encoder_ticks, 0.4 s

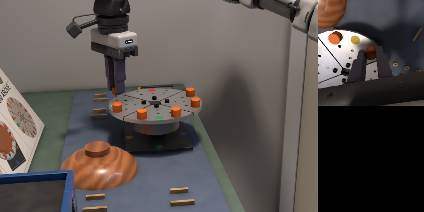R joints 54 103 -83 100 -76 94 5, 745 -26 128, 0 1 -100, 67 -75 0, 18. Torso joints 572. Camera 589 959 446, 6 -94 -35, -100 -6 -3
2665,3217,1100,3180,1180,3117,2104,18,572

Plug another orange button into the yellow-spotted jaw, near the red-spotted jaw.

2665,3211,1094,3183,1174,3112,2104,9,572
